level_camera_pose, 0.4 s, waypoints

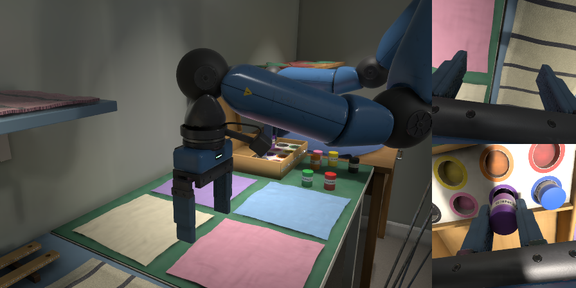R 197 320 1185, 0 100 0, -52 0 -85, 33. L -19 260 481, 0 100 0, -52 0 -85, 94. Base. Camera 426, 0 27 96, 100 1 0
R549580546500600500448500415033 L495565370500600500448500415094 B500500500

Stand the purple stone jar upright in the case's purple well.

R549584546500600500448500415030
